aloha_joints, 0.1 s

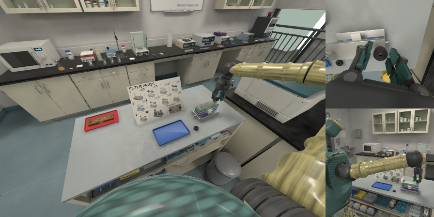R joints 140 67 25 97 -74 -72 -152, 682 -599 152, 0 0 -100, -20 -98 0, 46. Torso joints 684. Base. Head -14 44. Camera 130 -20 687, 70 -17 -69, -24 -97 0
[2.449, 1.173, 0.430, 1.687, -1.287, -1.251, -2.655, 0.41, 0.684, 0.000, 0.000, 0.000, -0.241, 0.768]

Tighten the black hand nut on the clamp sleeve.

[2.375, 1.223, 0.553, 1.687, -1.343, -1.311, -2.866, 0.41, 0.685, 0.000, 0.000, 0.000, -0.241, 0.768]
